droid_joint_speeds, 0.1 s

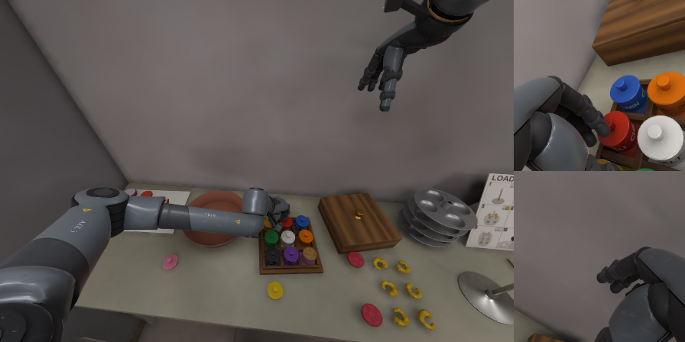R joints 85 70 -40 89 -103 96 -145, 577 -186 578, 0 0 -100, 100 0 0, 96, tips 17 -13 122, 29 106 123, 6 107 125, -18 107 121. L joints 56 44 -85 105 29 -46 59, 534 -13 110, -1 0 -100, -81 59 1, 28, tips 17 -25 123, 26 -69 125, 6 -69 124, -13 -40 66. Torso joints 813. Base. Camera 133 12 724, 73 10 -67, 14 -99 0

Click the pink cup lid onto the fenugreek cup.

[0.03, -0.02, -0.01, -0.01, -0.01, 0.02, 0.00, 0.00, 0.000, 0.000, 0.000, 0.000, 0.000, 0.000, 0.000, 0.000, 0.000, 0.000, 0.000, 0.000, -0.35, 0.75, 0.05, 0.62, -0.38, 0.06, 0.26, 0.70, 0.000, 0.000, 0.000, 0.000, 0.000, 0.000, 0.000, 0.000, 0.000, 0.000, 0.000, 0.000, -0.006, 0.000, 0.000, 0.00]
